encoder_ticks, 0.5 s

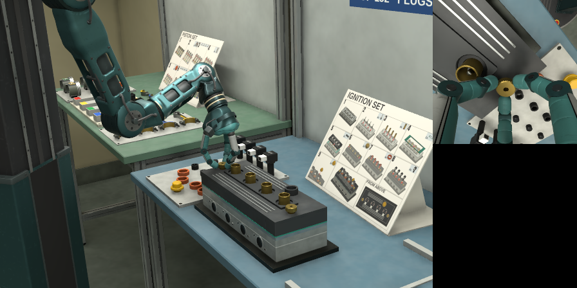R joints -64 12 97 -41 -105 -101, 299 298 123, 0 0 -100, -89 45 0, 24, tips 0 -19 151, 18 11 152, -17 10 151. Torso joints 845. Base. Camera 910 -1139 715, -38 87 -33, 92 38 -6
1315,2184,3152,1576,852,894,24,0,-19,151,18,11,152,-17,10,151,845,0,0,2048

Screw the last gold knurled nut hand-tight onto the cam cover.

1401,2067,3302,1918,1211,190,23,0,-21,151,17,9,151,-18,11,151,845,0,0,2048
